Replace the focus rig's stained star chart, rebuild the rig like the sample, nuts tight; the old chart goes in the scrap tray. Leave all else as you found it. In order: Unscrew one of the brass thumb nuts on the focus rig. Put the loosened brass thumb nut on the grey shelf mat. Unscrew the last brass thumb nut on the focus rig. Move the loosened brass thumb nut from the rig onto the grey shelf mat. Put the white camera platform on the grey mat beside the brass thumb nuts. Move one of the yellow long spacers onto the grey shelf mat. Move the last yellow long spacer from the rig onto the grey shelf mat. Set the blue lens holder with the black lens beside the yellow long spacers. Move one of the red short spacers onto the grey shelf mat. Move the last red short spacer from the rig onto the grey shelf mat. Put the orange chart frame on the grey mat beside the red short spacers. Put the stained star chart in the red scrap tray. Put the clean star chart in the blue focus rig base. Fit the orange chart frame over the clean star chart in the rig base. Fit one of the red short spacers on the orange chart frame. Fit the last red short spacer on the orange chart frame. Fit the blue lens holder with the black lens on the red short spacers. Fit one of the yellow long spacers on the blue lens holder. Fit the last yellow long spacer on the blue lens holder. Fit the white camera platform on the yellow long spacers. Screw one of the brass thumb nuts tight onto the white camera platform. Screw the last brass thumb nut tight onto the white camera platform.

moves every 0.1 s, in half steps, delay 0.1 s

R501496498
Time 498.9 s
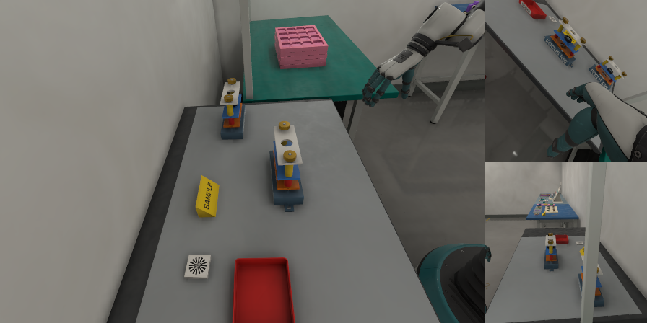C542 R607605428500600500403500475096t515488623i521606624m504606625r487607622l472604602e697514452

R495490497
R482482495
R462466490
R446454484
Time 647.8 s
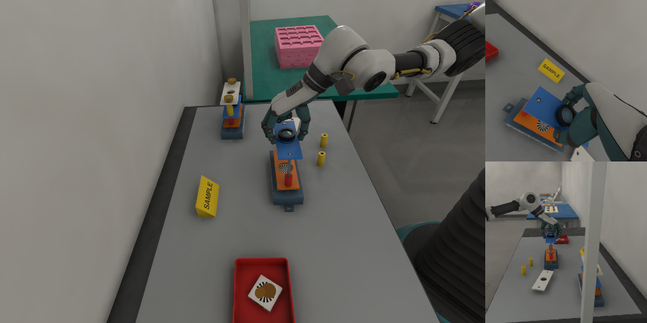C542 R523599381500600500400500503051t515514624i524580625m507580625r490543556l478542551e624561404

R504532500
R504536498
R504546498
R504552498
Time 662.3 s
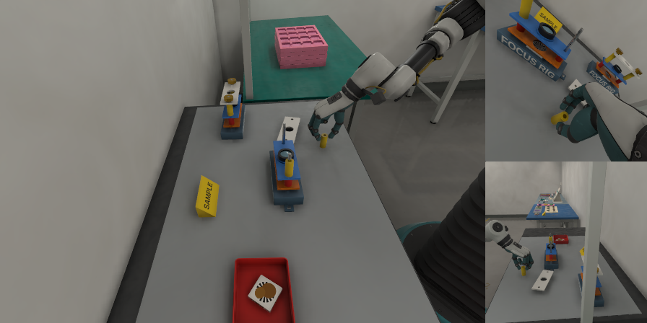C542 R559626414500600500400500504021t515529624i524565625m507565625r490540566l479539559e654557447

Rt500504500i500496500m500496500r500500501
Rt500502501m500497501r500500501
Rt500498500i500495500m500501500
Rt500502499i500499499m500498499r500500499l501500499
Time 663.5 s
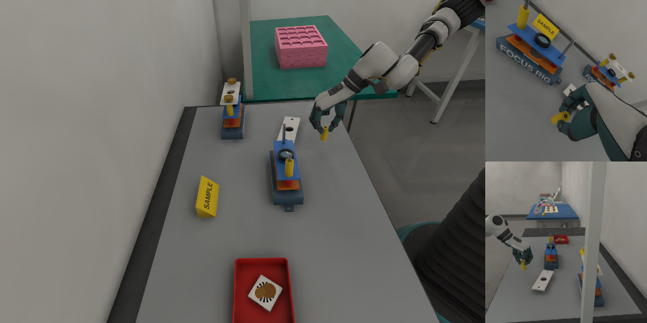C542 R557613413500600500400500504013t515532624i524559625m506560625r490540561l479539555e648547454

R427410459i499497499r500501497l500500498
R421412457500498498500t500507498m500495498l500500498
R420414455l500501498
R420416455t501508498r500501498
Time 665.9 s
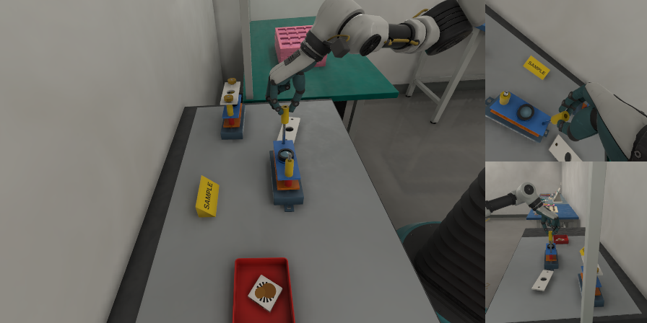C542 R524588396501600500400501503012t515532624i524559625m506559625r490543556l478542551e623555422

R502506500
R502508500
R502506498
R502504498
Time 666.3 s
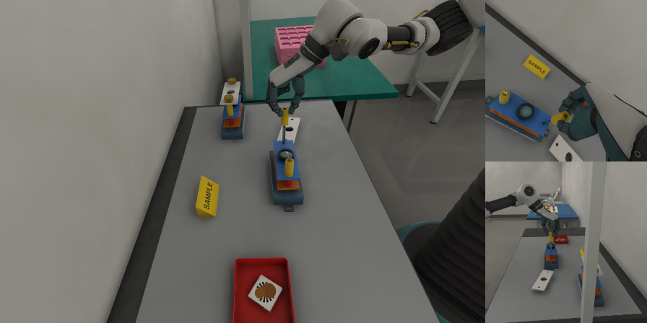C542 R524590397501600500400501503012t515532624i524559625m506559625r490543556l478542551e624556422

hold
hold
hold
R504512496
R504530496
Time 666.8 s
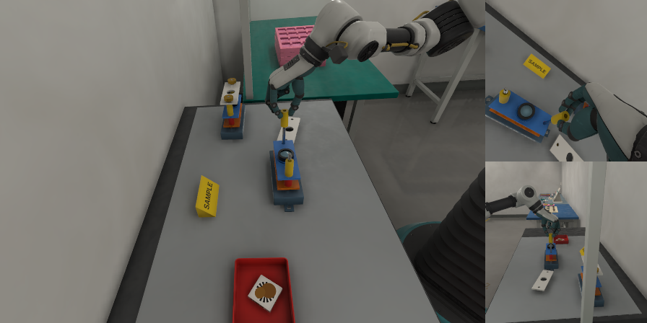C542 R524590397501600500400501503012t515532624i524559625m506559625r490543556l478542551e624556421

R504554496
R502564500
R502558498
R502540498t499506498i499498499m500496498
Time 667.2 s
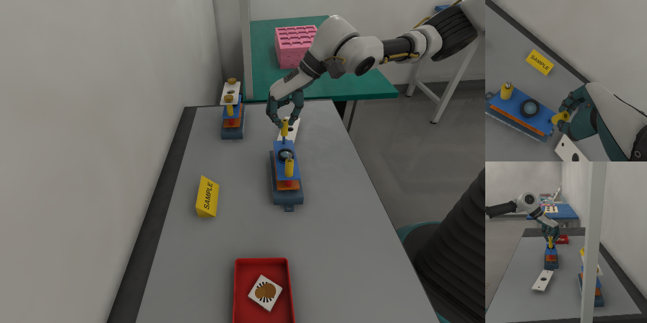C542 R524601396501600500400501503012t515532624i524559625m506559625r490543556l478542551e626559418

R502518498
hold
R502496500m500495498
hold
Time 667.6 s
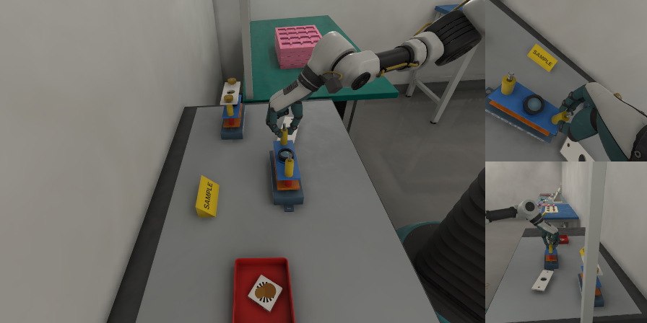C542 R524605396501600500400501503012t514532624i523559625m506559625r490543556l478542551e626560417

hold
R502498500t500503499i500499500m500498499
Rt500501500i500501500m499500500
Rt500498500i500502500m500502500
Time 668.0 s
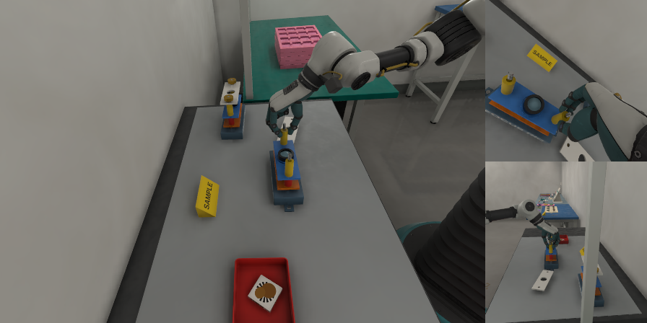C542 R524606396501600500400501503013t514531624i523559625m506560625r490543556l478542551e626560417

Rt500496500i500504500m500504500
Rt500489500i500512500m501513500r500499502l500499501
R502494498t501477500i500524500m500524500r501497503l500498505
R502478498i500523500m500522500r500499505l500499504
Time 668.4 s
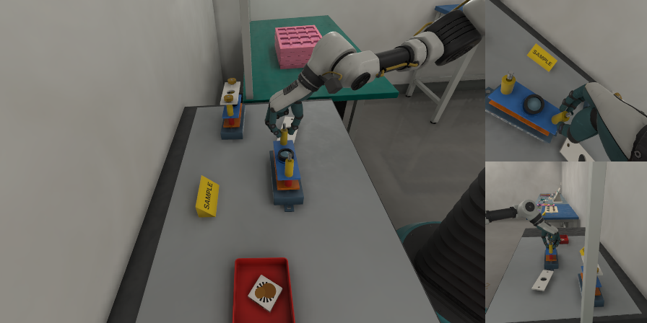C542 R524606396501600500400501503028t514524624i523567625m506568625r490542557l478541551e626560417

R502460498t501486500r500499503l501498504
R502448500i500506500r499501505l501499504
R504454502r500499505l501499504
R507476515500504500500r500499505l500501503
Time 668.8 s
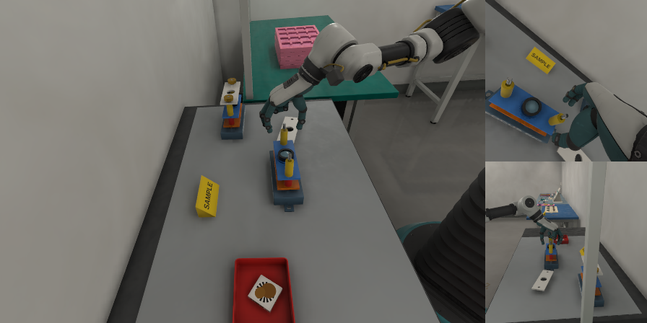C542 R524599396500600500400500503064t515507624i523586625m506586625r490541562l479539557e625558419

R511500529500508500500l500500502
R517524554500512500500
R524540574500516502500
R528550591500520500500
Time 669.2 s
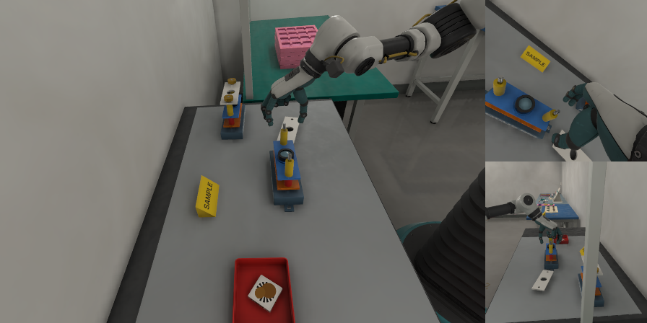C542 R526600403500600500400500509065t515507624i523587625m506586625r490540566l478539560e629557427

R530552595500522500500
R528552597500522500500
R528556595500522502500
R525560585500520502500
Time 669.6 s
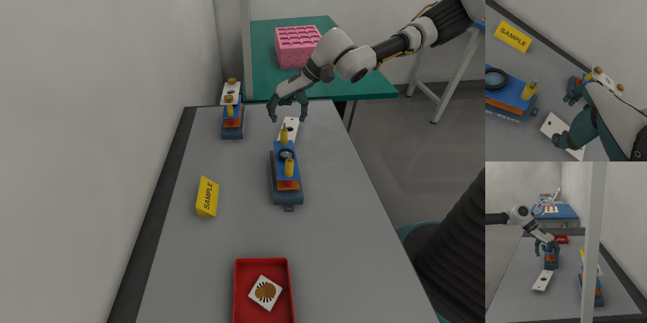C542 R531611422500600500403500523065t515507624i523587625m506586625r490540566l478539560e634554438

R522562568502516500500
R514558541
R509548517502504500500
R502526502
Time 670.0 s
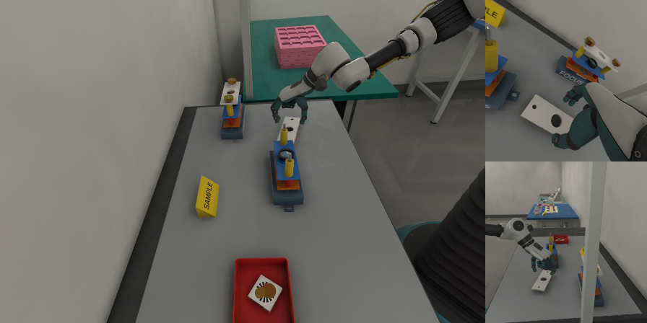C542 R535623434500600500405500532065t515507624i523587625m506586625r490540566l478539560e636556437

hold
R500496498
hold
hold
R502506498
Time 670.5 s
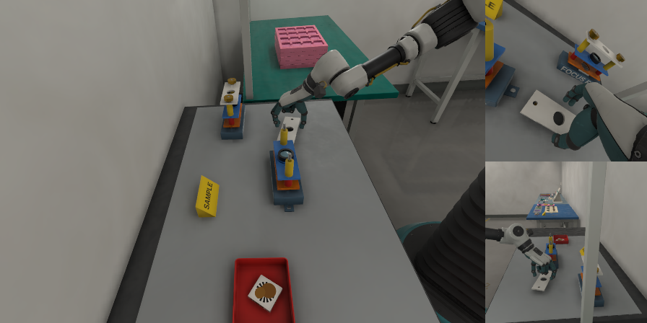C542 R535626434500600500405500532065t515507624i523587625m506586625r490540566l478539560e636557436

R502514498
R502520498498498500500
R502516498t500506500i500494500m500495500
R502510498
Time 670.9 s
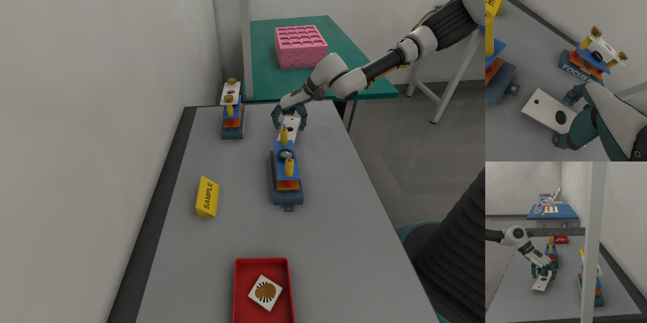C542 R535629434500600500405500532065t515507624i523587625m506586625r490540566l478539560e636558434

R502504498t500506500m500495500
Rt500505500i500495500m500495500
Rt500505500i500495500m500495500
Rt500502500i500499500m500499500
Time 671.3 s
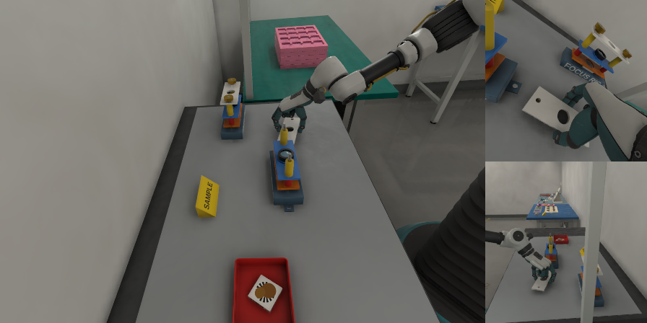C542 R535630434500600499405500532053t515512624i524580625m506580625r490540566l478539560e636558433

Rt500508500i500498500m500498500r500501498l501501498
Rt501514499i500496500m500496499r500500497
Rt501515499i499494500m500494499l501500497
Rt501515498i499492499m500492498r500500497l501500497
R500486498i499491499r500500497
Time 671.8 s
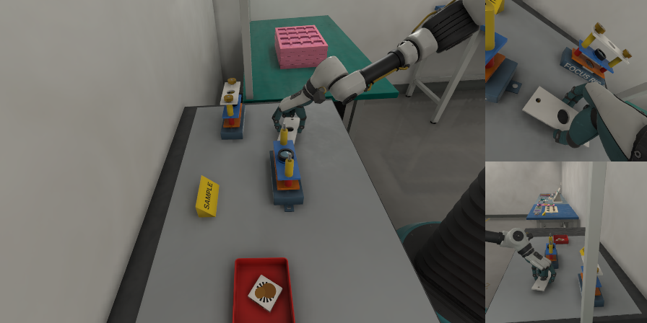C542 R535630434500600499405500532052t515514624i524581626m506581625r490540563l479539557e636558433

R500468498r500500497l500500498
R498438496t501515498r500500497l500500498
R501410492
R498392478500496500500r500501497l500501498
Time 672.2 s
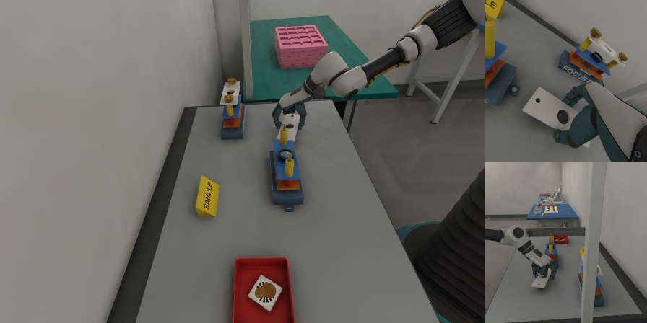C542 R534624434500600499405500532051t515514624i523580625m506580625r490540560l479539554e637555439

R495388461500494498500
R491392447500492498500
R488398435500490500500m500493499r500501498l500501498
R485412422500488500500
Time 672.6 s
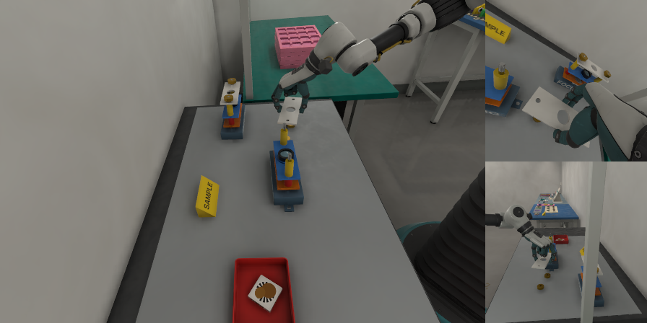C542 R533603426500600500404500528051t515514624i523580625m506580625r490541558l479540553e633547446

R482430408500486500500
R479456396500484500500r499502499l500501499
R478478388500484500500
R476492383500484500500
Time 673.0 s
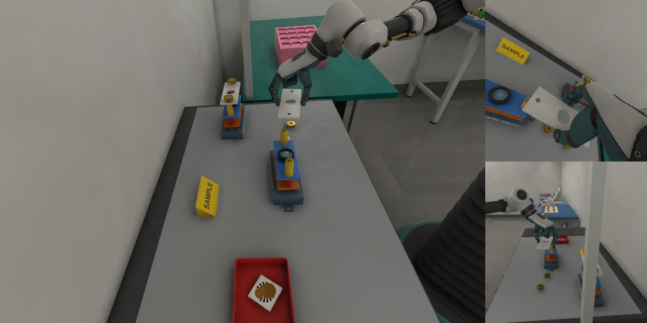C542 R529592409500600500402500519051t515514624i523580625m506580625r490542556l478542551e628554432

R476496383500482500500
R479498394502484500500
R484500412502486500500
R489508439500490500500
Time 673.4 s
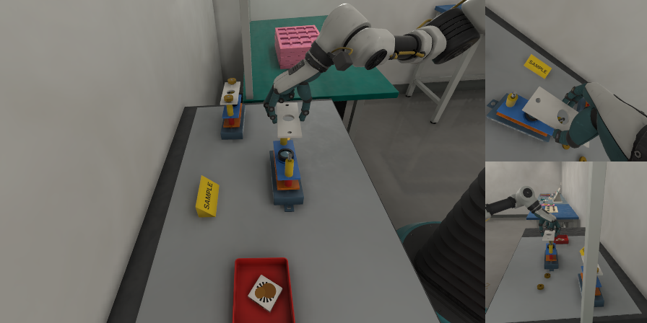C542 R525592388500600500400500508051t515514624i523580625m506580625r490543556l478542551e624560410

R495520465
R501524486500498502500
R502514496
hold
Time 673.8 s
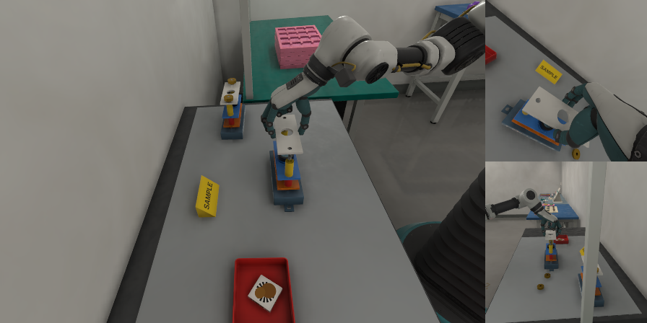C542 R523596381500600500400500504051t515514624i523580625m506580625r490543556l478542551e624561405

R502496498
hold
hold
R504498500
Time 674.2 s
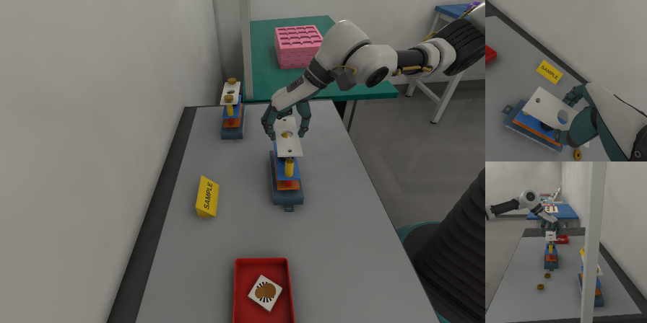C542 R523596381500600500400500504051t515514624i523580625m506580625r490543556l478542551e624561405

R504500500500498500500
R504504500
R502506500
R504508500
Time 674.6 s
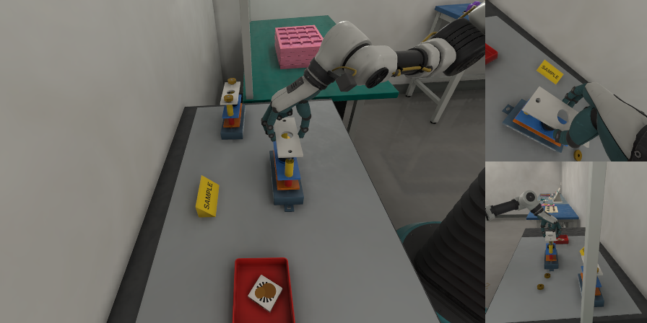C542 R523597381500600500400500503051t515514624i523580625m506580625r490543556l478542551e624561405

R504506498
R504502498
hold
R502496500
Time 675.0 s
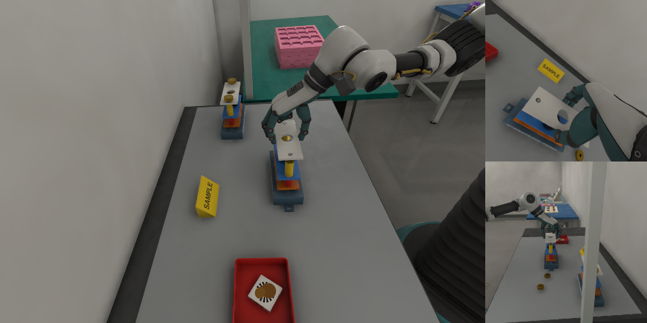C542 R524599381500600500400500503051t515514624i523580625m506580625r490543556l478542551e624561404

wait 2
R502504500
R502512500
R502518500
R502514500
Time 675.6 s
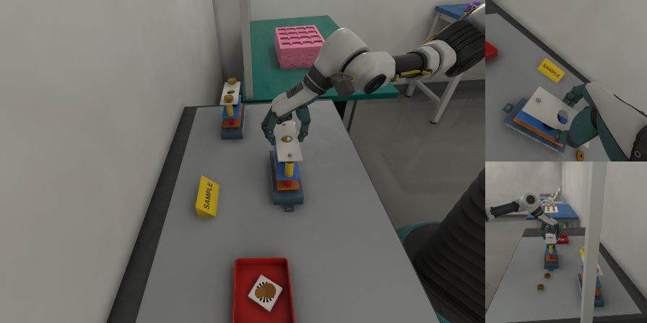C542 R523601381500600500400500503051t515514624i523580625m506580625r490543556l478542551e625562404

R502508498
R504500498
hold
hold
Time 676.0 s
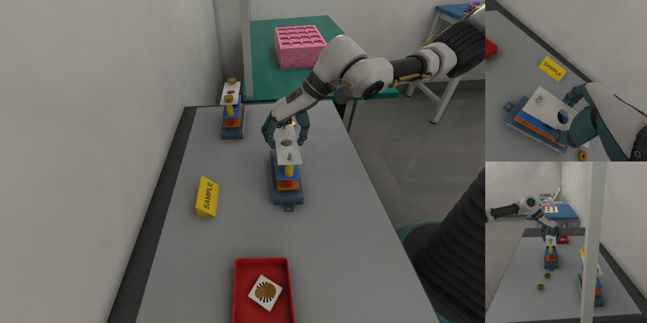C542 R523603381500600500400500503051t515514624i523580625m506580625r490543556l478542551e625562404

hold
R502498500t500508500i500496500m500496500
Rt501500500i500499500m500499500
Rt500498500i500502500m500502500
Rt500496500i500504500m500504500
Rt500495500i500506500m500506500r500499502l500499501
R502494498r501497503l501497503
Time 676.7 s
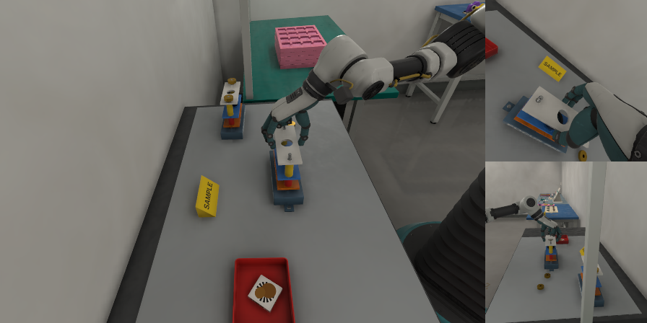C542 R523603381500600500400500503057t515510625i524583625m506583625r490543556l478542551e625562404

R502480498t500498500i500502500m500502500r500498506l500498504
R504464500t499506500i500494500m500493500r500499509l501498508
R505462512t499512500i500488500m500488500r500500507
R507468531
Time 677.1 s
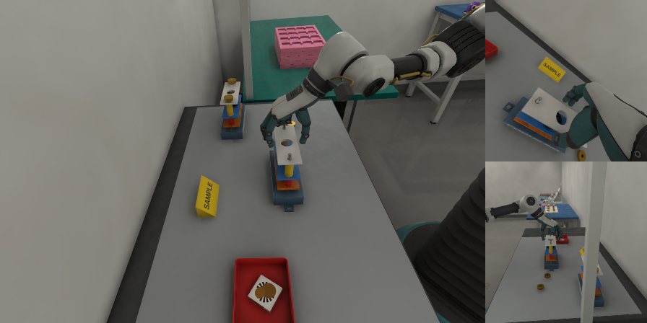C542 R523599381500600500400500503058t515510625i524583626m506583626r490540563l478539557e624561405

R513474559t500504500i500499500m500498500
R517478584t500502500i500498500m500498500
R521490604t501502499i500497499m500497499
R522506610t501508498i500493499m500494498r500500498l500501498
